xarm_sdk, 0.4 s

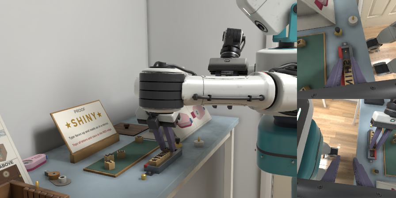R 260 -48 179, 4 50 -87, 100 -8 0, 40. L 420 57 46, -4 -49 -87, -100 8 0, 25. Base. Camera 66 996 391, 40 -90 -18, -91 -40 -3
right.set_servo_cartesian([259.9, -48.1, 179.1, -179.8, -30.0, 85.2])
right.set_gripper_position(265)
left.set_servo_cartesian([419.8, 56.7, 45.7, 179.9, -29.2, -94.6])
left.set_gripper_position(165)
base.move(0.0, 0.0, 0.0)

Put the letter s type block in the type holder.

right.set_servo_cartesian([259.9, -48.1, 179.4, -179.9, -30.0, 85.2])
left.set_servo_cartesian([419.5, 58.7, 40.1, 179.9, -29.2, -94.6])
left.set_gripper_position(0)
